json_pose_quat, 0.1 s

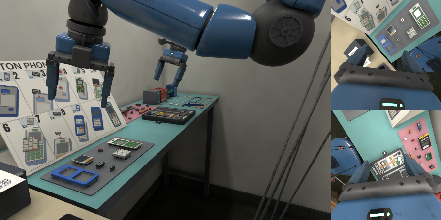R 565 -117 183, 22 31 -92, 97 -15 18, 94. L 496 341 196, 31 0 -95, -65 -73 -21, 94. Base. Camera 97 620 284, 52 -82 -25, -84 -54 1
{"right": {"position": [0.565, -0.117, 0.183], "rotation": [0.043, -0.733, -0.652, -0.189], "gripper": 0.094}, "left": {"position": [0.496, 0.341, 0.196], "rotation": [0.057, -0.918, 0.365, -0.145], "gripper": 0.094}, "base": [0.000, 0.000, 0.000]}

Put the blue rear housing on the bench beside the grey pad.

{"right": {"position": [0.582, -0.157, 0.178], "rotation": [0.004, -0.639, -0.744, -0.194]}, "left": {"position": [0.494, 0.327, 0.196], "rotation": [0.088, -0.853, 0.496, -0.135]}}
